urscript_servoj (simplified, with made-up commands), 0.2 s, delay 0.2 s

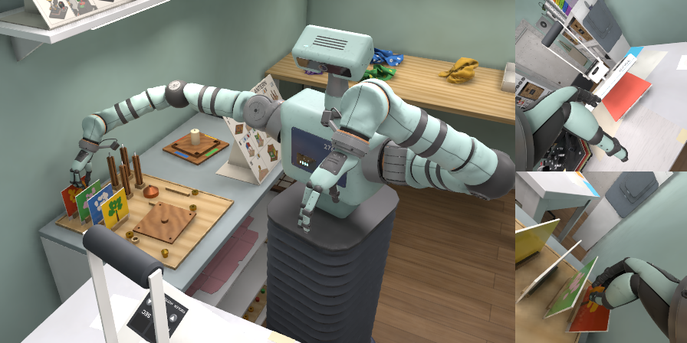R joints 40 91 -62 52 -47 51 106, 446 -673 125, 5 -1 -100, 99 15 4, 6, tips 13 30 104, 20 48 105, 4 49 105. L joints 114 80 -65 97 131 -113 82, 471 259 512, 0 0 -100, -100 0 0, 81, tips 13 10 103, 18 -89 104, 3 -90 105. Torso joints 307. Base. Camera 1045 615 1036, -63 -55 -55, -66 75 0
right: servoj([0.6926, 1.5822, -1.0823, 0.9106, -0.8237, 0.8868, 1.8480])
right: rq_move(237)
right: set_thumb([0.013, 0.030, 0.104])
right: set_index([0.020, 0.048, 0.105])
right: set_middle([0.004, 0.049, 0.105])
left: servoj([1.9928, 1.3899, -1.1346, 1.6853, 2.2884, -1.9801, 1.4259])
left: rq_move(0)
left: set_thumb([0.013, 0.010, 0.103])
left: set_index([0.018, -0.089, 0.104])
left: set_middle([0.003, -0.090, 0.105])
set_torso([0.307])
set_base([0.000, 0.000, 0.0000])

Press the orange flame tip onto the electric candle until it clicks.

right: servoj([0.7253, 1.6176, -1.0879, 0.9273, -0.8517, 0.9236, 1.8700])
right: rq_move(255)
right: set_thumb([0.015, 0.048, 0.097])
right: set_index([0.019, 0.039, 0.102])
right: set_middle([0.004, 0.040, 0.100])
set_base([0.000, 0.000, -0.0001])
